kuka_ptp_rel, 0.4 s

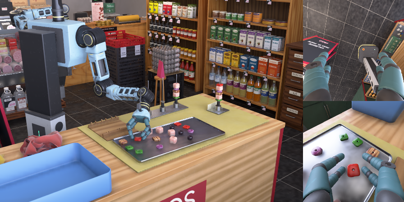R joints 5 1 96 100 -49 -76 154, -104 -627 39, -72 -27 -64, -35 94 0, 40, tips 19 -28 131, 19 28 131, -19 28 131, -19 -28 131. L joints 123 75 -111 111 102 -98 126, 419 342 302, 0 0 -100, 0 -100 0, 112, tips 19 66 131, 19 -66 131, -19 -66 131, -19 66 131. Torso joints 822. Base. Camera -1313 -1493 751, 79 51 -34, 55 -84 0

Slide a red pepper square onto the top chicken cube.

R: GRIP(25.8)
R: SET_thumb({thumb_x 0.0, thumb_y 6.1, thumb_z 0.0})
R: SET_index({index_x 0.0, index_y -6.9, index_z 0.1})
R: SET_middle({middle_x 0.0, middle_y -6.3, middle_z 0.0})
R: SET_ring({ring_x 0.0, ring_y 4.6, ring_z 0.0})
